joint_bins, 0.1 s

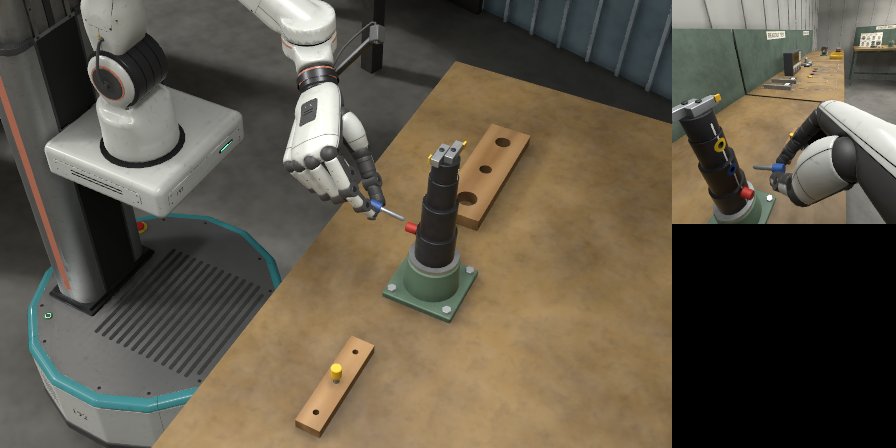R joints -1 -4 123 -86 50 135, 644 -134 167, 65 -6 -76, 7 -99 13, 1, tips 21 51 176, 22 82 178, 9 64 89, -14 60 79, -31 59 72. Torso joints 376. Base. Camera 1048 -981 1043, -34 62 -70, 88 48 0

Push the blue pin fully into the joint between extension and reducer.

125 126 130 128 127 141 0 128 128 128 128 128 128 128 128 128 128 128 128 128 128 128 128 128 128 128
